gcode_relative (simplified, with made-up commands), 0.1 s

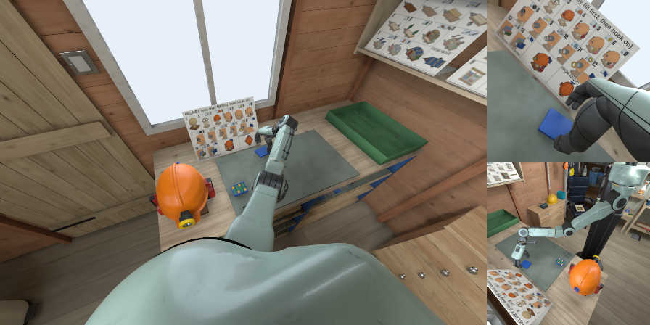R 582 -546 73, 0 0 -100, 100 -3 0, 73, tips 19 10 149, 30 102 149, 8 103 150, -13 48 80. Base. Head -36 52. Camera 91 -44 781, 50 -36 -78, -59 -81 0

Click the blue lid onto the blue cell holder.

G91 G1 X-0.2 Y-0.2 Z-10.5 A0.0 B0.0 C0.0 S73.3
